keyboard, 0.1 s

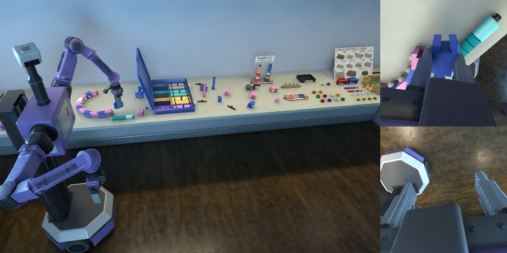R -387 984 726, 0 100 0, 16 0 -99, 94. L -511 1114 1630, 1 100 0, 61 -1 -79, 34. Base. Camera 1234, 2 63 77, 100 -3 0

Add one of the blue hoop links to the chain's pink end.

L> a10 w9 q3 x10
